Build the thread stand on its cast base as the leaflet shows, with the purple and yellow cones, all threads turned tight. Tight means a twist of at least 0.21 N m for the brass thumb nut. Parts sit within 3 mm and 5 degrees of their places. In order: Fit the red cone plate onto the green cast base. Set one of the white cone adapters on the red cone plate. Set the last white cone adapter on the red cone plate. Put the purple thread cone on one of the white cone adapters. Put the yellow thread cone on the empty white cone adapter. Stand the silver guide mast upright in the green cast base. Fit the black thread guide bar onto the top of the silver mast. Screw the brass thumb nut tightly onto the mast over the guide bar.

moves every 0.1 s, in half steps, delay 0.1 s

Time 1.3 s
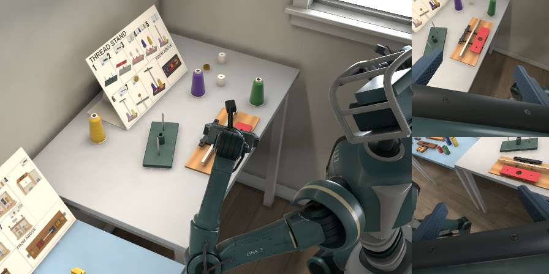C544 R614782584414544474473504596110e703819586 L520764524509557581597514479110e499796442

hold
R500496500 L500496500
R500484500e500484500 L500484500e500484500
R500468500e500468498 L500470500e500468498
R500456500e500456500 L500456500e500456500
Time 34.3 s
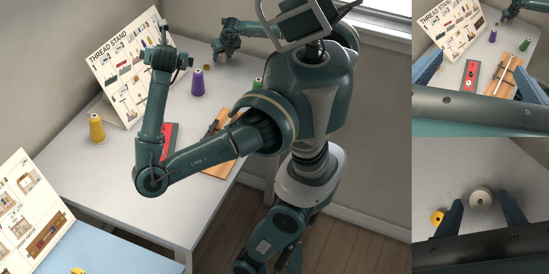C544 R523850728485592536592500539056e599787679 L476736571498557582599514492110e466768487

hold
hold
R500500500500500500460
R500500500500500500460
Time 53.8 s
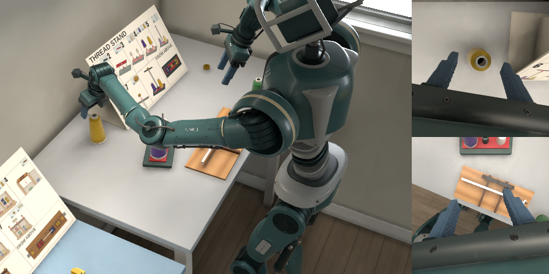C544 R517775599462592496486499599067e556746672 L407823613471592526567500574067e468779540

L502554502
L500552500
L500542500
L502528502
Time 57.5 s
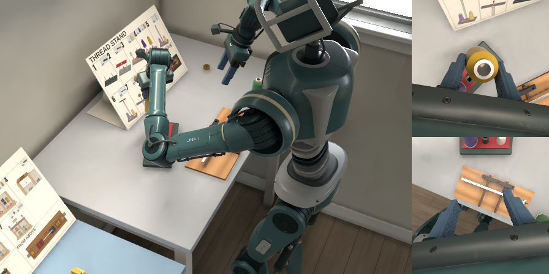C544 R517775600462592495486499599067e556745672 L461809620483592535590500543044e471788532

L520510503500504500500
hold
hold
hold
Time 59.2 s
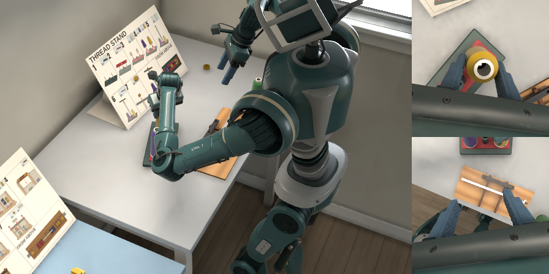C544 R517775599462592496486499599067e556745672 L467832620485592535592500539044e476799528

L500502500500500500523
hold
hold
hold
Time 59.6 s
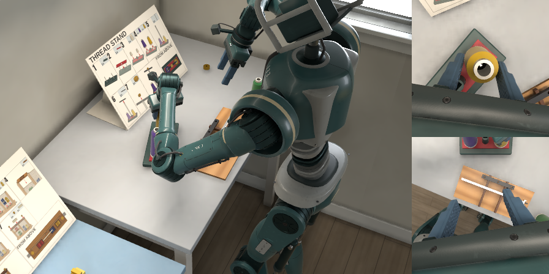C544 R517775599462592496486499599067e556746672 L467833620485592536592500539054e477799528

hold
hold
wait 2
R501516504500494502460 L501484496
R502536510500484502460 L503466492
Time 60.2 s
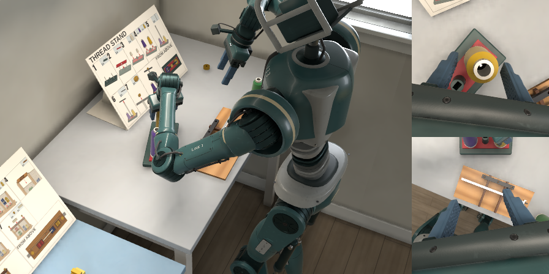C544 R517775600462592496486499599067e556746672 L467833620485592535592500539067e477799528

R505558519498474500460 L503446490
R506574525498466500468 L504436484
R508582529500462502500 L499436467500494500500
R508582529500460502500 L492448444500486498500
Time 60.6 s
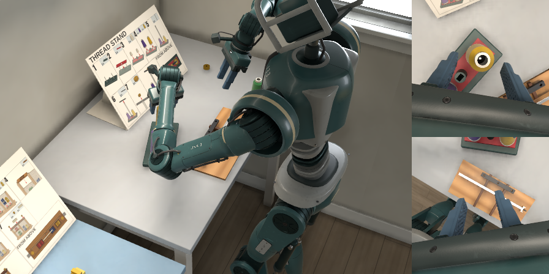C544 R518786603463592488469500595040e564756677 L468822618485592536592500539067e474796527

R508582527500460500500 L482466420498476498500
R508584527498462500500 L474484405498470498500
R508584527498462502500 L471494399498466500500e502504419
R510582530500460502500 L471494397498466500500e506502418
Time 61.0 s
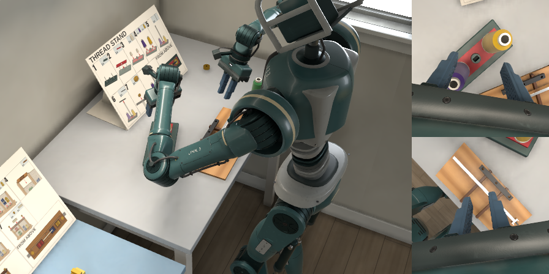C544 R519804609468592477443500582026e580768682 L464814602480592533585499553067e472794516

R510582530500460500500 L471494395498466498500
R510582530498462500500 L469494394498466498500
R510582528498462502500 L471494397496466497500
R510578528500462502500 L471492397496466497500
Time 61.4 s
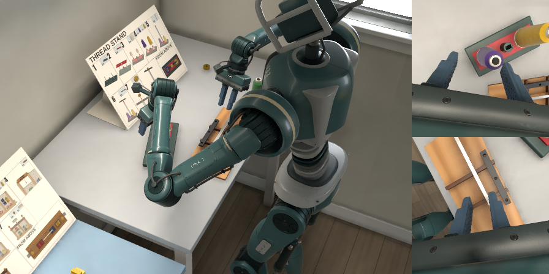C544 R521822615475591467422501562026e591774683 L458813580474593527568499573067e474793497

R509560522500470500500 L471492397498466500500
R506540515500480500500 L471492395498466500500
R503520507e500498500 L473492397498466498500
L473492397498466498500
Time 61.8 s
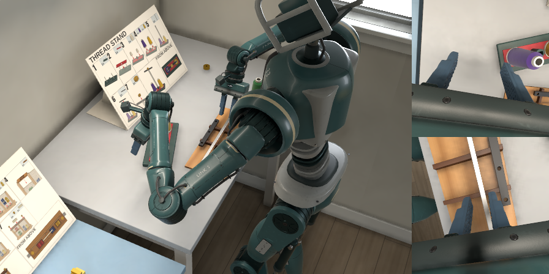C544 R523835620482591462410500544026e595778682 L453811557469593518548499588067e478786478

L473492395498466500500
L473492397498468500500
L477492410498472500500
L480494428500478500500
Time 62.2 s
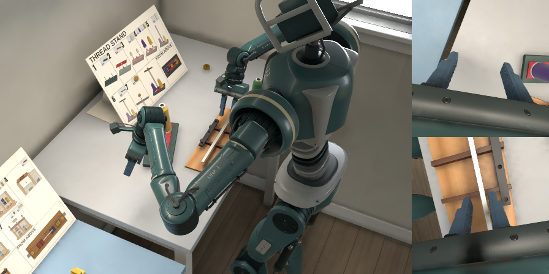C544 R523836620482591462410500543026e595777683 L447809535467594509525499597067e486768458

L482494443500480500500e524340487
L487492454498484500500e523400497
L491494466500490500500
L495498481
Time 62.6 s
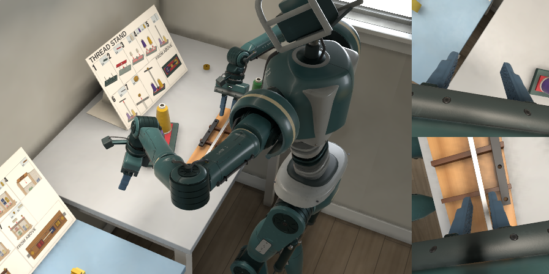C544 R523836620482591462410500543026e595777683 L444808522466594504510500600067e492737453

L499500494500498500500
hold
hold
R498512500500498500500
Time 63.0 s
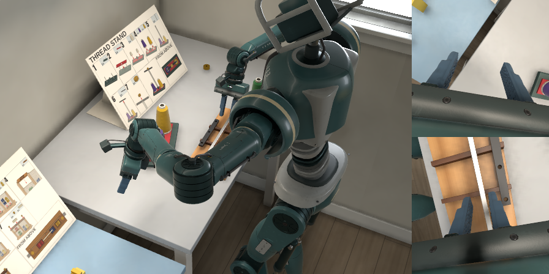C544 R523836620482591462410500543026e595777683 L443808519466594503507500600067e493734453

R496528499498498502500
R496542499498498502500
R498548502
R500540500
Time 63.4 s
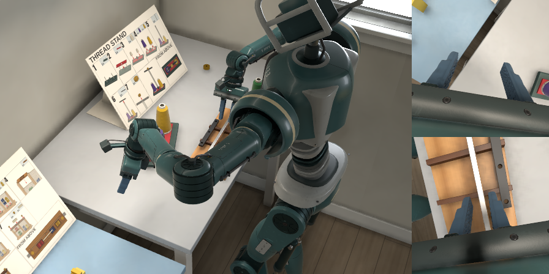C544 R522841620482590461409500542026e595780682 L443808519466594503508500600067e493734453

R500528500
R500518500
R500510500
R500504500
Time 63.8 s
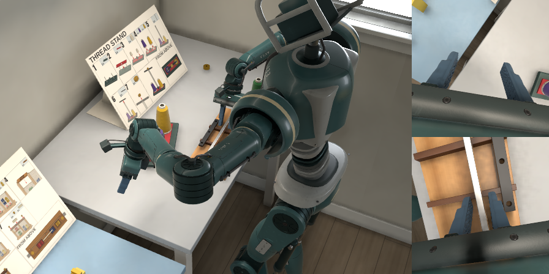C544 R522848620482590461409500542026e594782681 L443808519466594503508500600067e493734453

hold
R500500500500500500474
hold
hold
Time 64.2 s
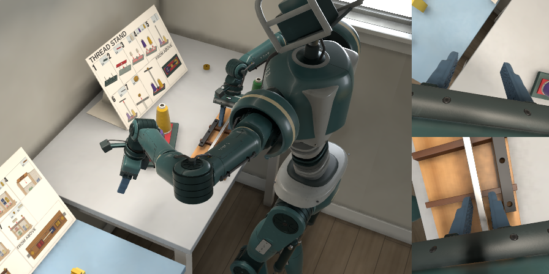C544 R522848620482590461409500542022e594783680 L443808519466594503508500600067e493734453

hold
hold
hold
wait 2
R500484500
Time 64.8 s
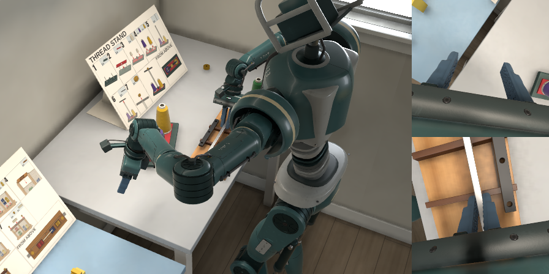C544 R522848620482590461409500542010e594783680 L443808519466594503508500600067e493734453

R500466500
R496442499498502498500
R494428499497506495500
R488424496496512487500
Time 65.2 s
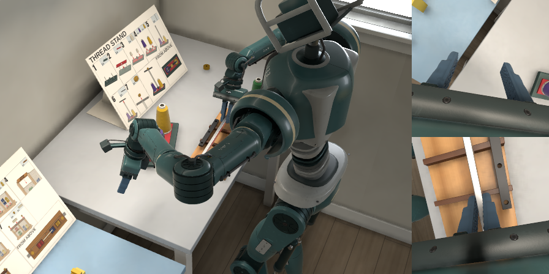C544 R522840620482590461410501543010e594780681 L443808519466594503508500600067e493734453

R482428495495520479500
R477430492493526477500
R477434492491526476500e456472499
R477436492492526474500
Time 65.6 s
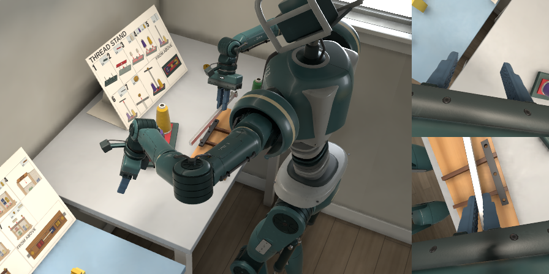C544 R518824619490591460419516556010e588775682 L443808519466594503508500600067e493734453

R477436492492526474500
R477434492492526474500
R477434492492526474500
R475436492494526475500
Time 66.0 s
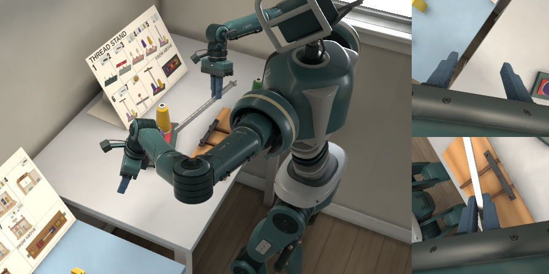C544 R513810618500590456436534569010e578769681 L443808519466594503508500600067e493734453

R477436492493526477500
R477434491491526476500
R477436491492526474500
R475442492492526474500
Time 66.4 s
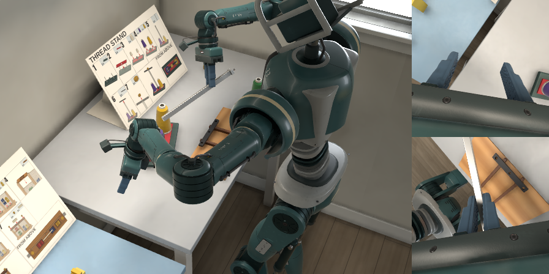C544 R508796616507586450458548577010e570763679 L443808519466594503508500600067e493734453

R475450492493526477500
R477458492493526477500
R477466491493526477500
R477476491491526476500
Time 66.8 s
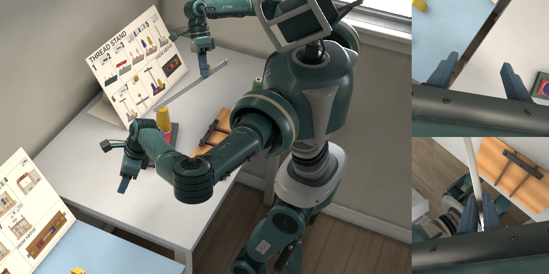C544 R503786614513582444483557580010e563758676 L443808519466594503508500600067e493734453

R475482492492526474500
R475486492492526474500
R475488492493526477500
R475488490493526477500
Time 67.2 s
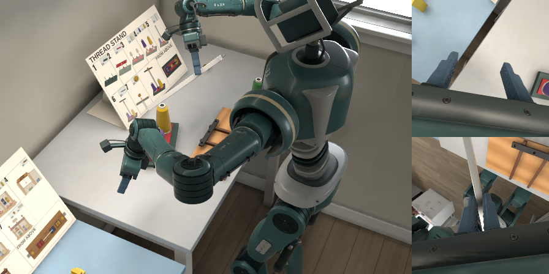C544 R498782612517576437511562578010e558757673 L443808519466594503508500600067e493734453

R475488492491526476500
R475490492492526474500
R475490492492526474500
R475488490493526477500
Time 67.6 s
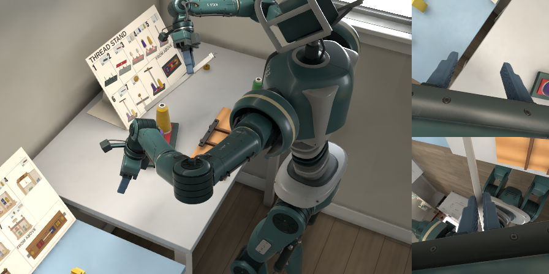C544 R492780610518569430537562570010e554757670 L443808519466594503508500600067e493734453

R475488492493526477500
R473488492492526474500
R473488492492526474500
R473488492494526475500
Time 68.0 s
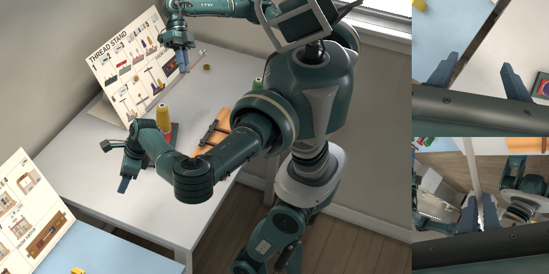C544 R487778609516562423561555557010e551756668 L443808519466594503508500600067e493734453

R473486492493526477500
R473488492491526476500
R473492492492528474500
R473498492494528475500
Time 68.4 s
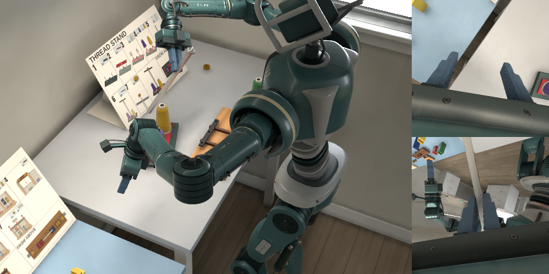C544 R481775607512555417580545541010e548756665 L443808519466594503508500600067e493734453

R473504492494526475500
R473512492491526476500
R473518494491526476500
R473524494494526475500
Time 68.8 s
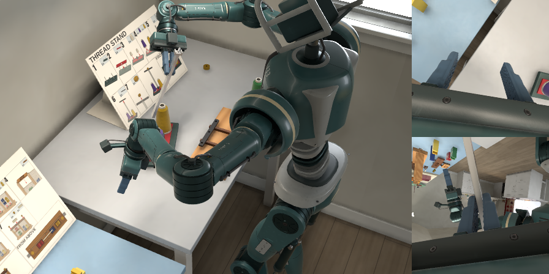C544 R475777605504549413593529521010e546757664 L443808519466594503508500600067e493734453

R471530494494526475500
R471534494494526475500
R473534494493526477500
R477530494493522479500
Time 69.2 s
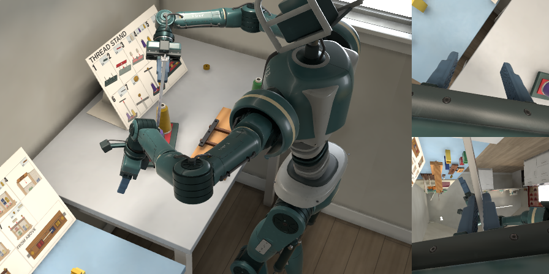C544 R469783603496544410599511502010e545761662 L443808519466594503508500600067e493734453

R481524495494518483500
R488514498498510490500
R496506499
R500500500
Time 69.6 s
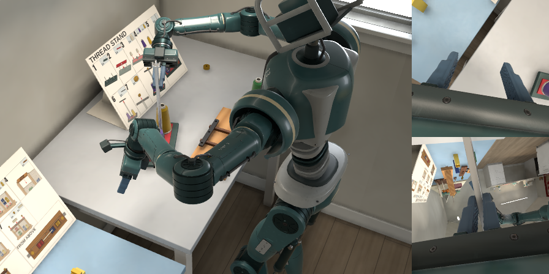C544 R465788603492542410600500491010e545764661 L443808519466594503508500600067e493734453

hold
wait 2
R500500500498502500500
R500504500498504502500
R502510500
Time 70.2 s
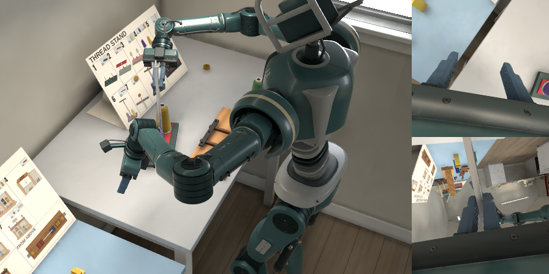C544 R465788603491542410599500490010e545764661 L443808519466594503508500600067e493734453

R502510500
R500510500498502500500
R500512500
R500512500
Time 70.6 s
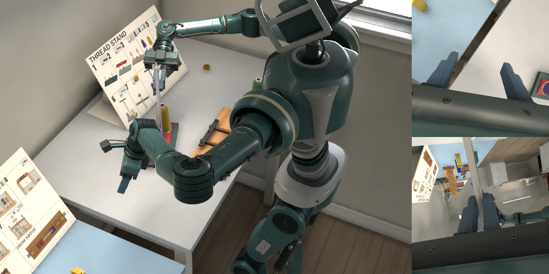C544 R465790603489541409599501488010e546766662 L443808519466594503508500600067e493734453

R500510500
R500510500
R500510500
R500510500
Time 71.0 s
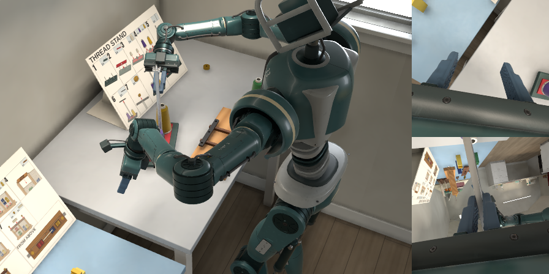C544 R465793603489541409599501488010e546767661 L443808519466594503508500600067e493734453

R500510500
R500512500
R500512500
R500510500
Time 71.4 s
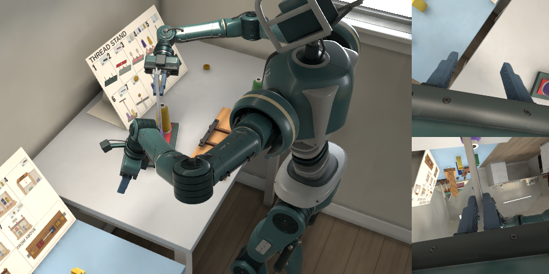C544 R465795603489541409599501488010e546768661 L443808519466594503508500600067e493734453

R500510500
R500510500
R500510500
R500510500
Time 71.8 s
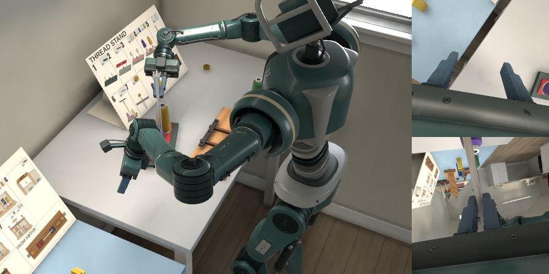C544 R465798603489541409599501488010e546769660 L443808519466594503508500600067e493734453

R500510500
R500510500
R502510498
hold
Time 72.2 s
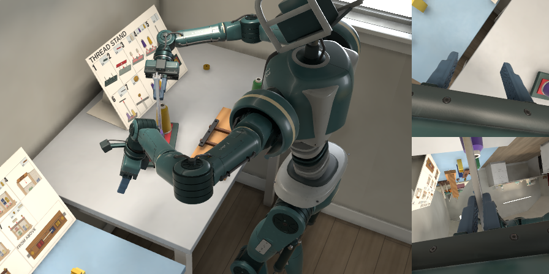C544 R465800603489541409599501488010e546770660 L443808519466594503508500600067e493734453

R500504500
hold
R500504500
hold
R500500500
hold
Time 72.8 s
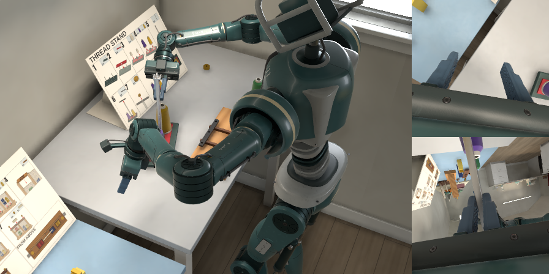C544 R465800603489541409599501488010e546771660 L443808519466594503508500600067e493734453

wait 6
R500500500500500500517
hold
hold
hold
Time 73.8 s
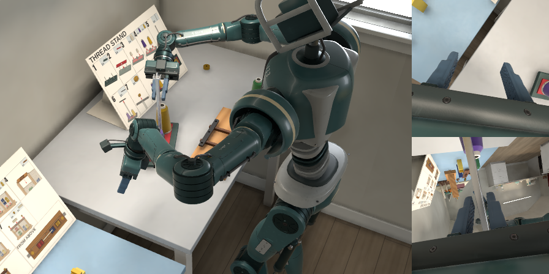C544 R465800603489541409599501488025e546771660 L443808519466594503508500600067e493734453

R501498504
R504494517
R505490531500498500506
R509484548502496502500
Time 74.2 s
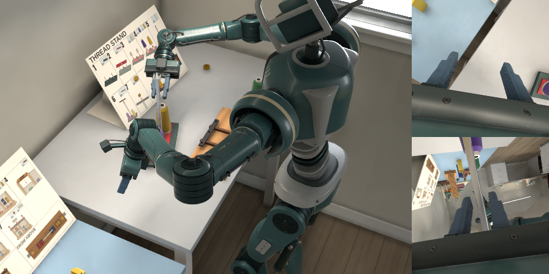C544 R466799605489541409599501488027e546770660 L443808519466594503508500600067e493734453

R514482553503492507500
R519494535504484515500
R522508515505476521500
R524518504506472525500
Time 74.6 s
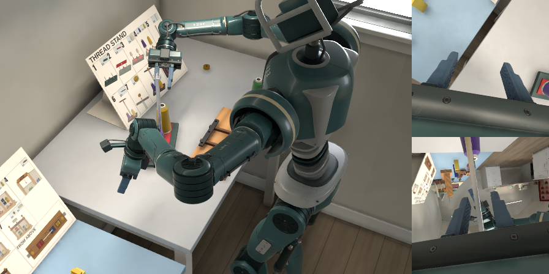C544 R469797614494542410600509497033e547768662 L443808519466594503508500600067e493734453

R524520500508472526500
R524520500508472526500
R524520502509472524500
R524520502509472524500
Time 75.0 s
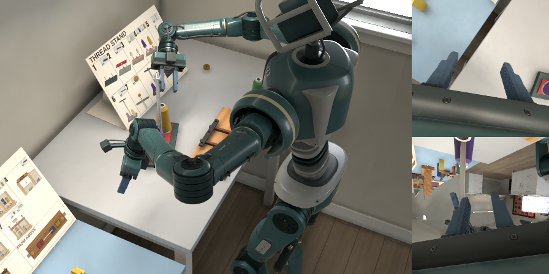C544 R474801614504547412594527519033e547769662 L443808519466594503508500600067e493734453

R524520502508472526500
R524520502506472525500
R522520501507472523500
R522520503509472524500
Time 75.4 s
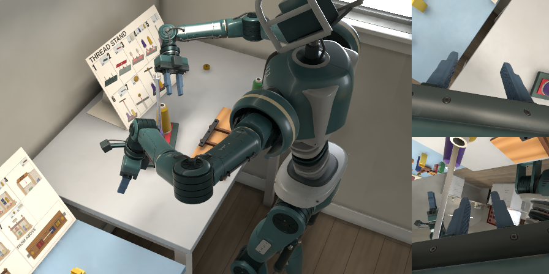C544 R479806614512553416582543539033e547770662 L443808519466594503508500600067e493734453

R522520501508470526500
R522520503508472526500
R522522503506472525500
R522522503506472525500
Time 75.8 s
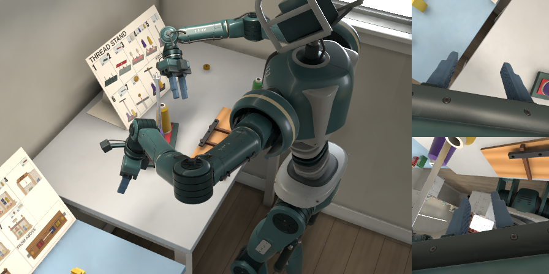C544 R484810615518561423562553557033e548770663 L443808519466594503508500600067e493734453

R522520501509472524500
R522520503509472524500
R522520503508472526500
R520520503506472525500
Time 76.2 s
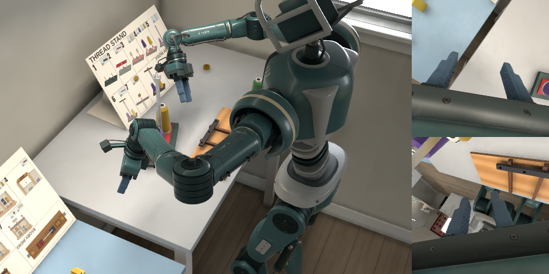C544 R488815616522569431537559571033e550770665 L443808519466594503508500600067e493734453

R520520503506472525500
R519520505509472524500
R520520503509472524500
R518520503506472525500
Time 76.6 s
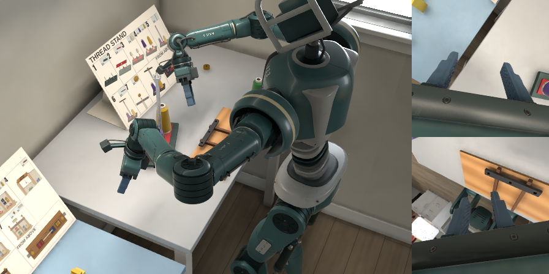C544 R493819616522577440510559580033e553771667 L443808519466594503508500600067e493734453

R520520503506472525500
R519520505508472526500
R518520503508472526500
R518520503507472523500
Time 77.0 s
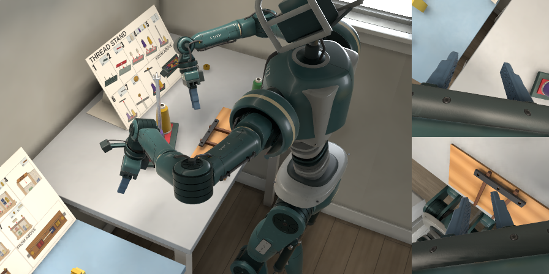C544 R497823617518584449481554582033e557771670 L443808519466594503508500600067e493734453

R518520503507472523500
R518520503506472525500
R518520503506474525500
R518520503508474526500
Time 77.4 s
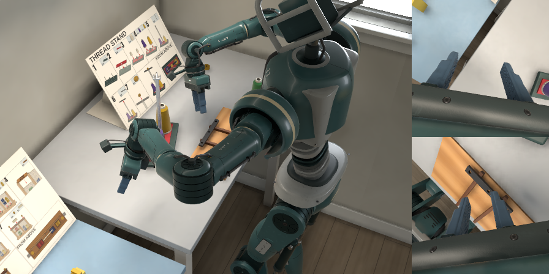C544 R501828618511589456455544578033e562772673 L443808519466594503508500600067e493734453

R518518503509472524500
R518518503509472524500
R516520502506472525500
R516520502506472525500
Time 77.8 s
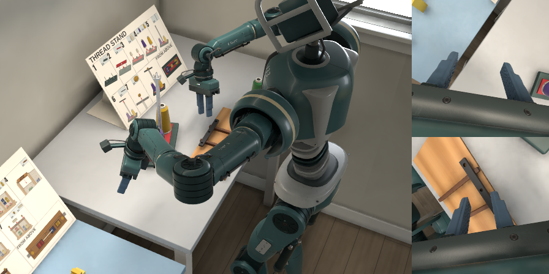C544 R505832618502593463433529569033e567773676 L443808519466594503508500600067e493734453

R518518503509472524500
R518518501509472524500
R516518500506472525500
R514516502505474523500
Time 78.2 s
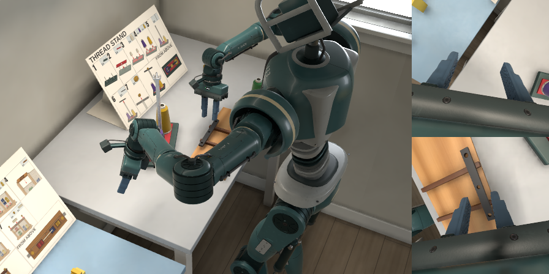C544 R508836619492594468416511554033e573774678 L443808519466594503508500600067e493734453

R512512502505480519500
R508508499504488511500
hold
hold
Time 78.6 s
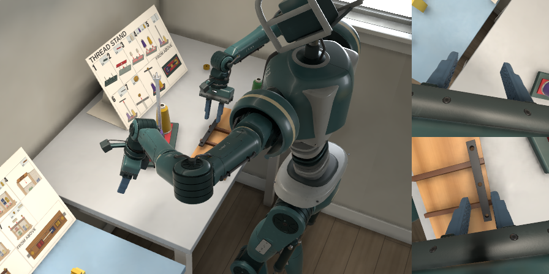C544 R510838619485594469409499542033e579775680 L443808519466594503508500600067e493734453

hold
R498510502
R498522502498500500500
R500536502
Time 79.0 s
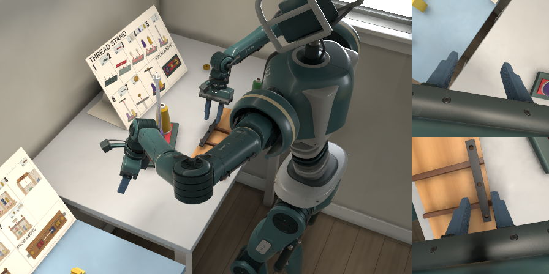C544 R510840619485594469410500543033e578776680 L443808519466594503508500600067e493734453

R500540502
R500532502
R500522500
R500514500
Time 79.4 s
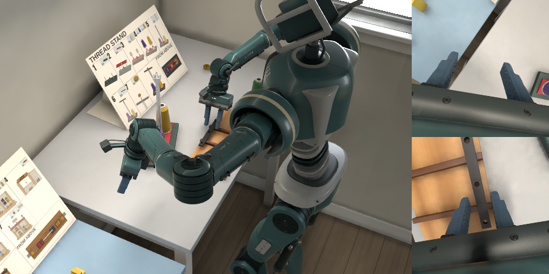C544 R510847619485594468410500543033e579779678 L443808519466594503508500600067e493734453

R500510500
hold
hold
R500500500500500500468
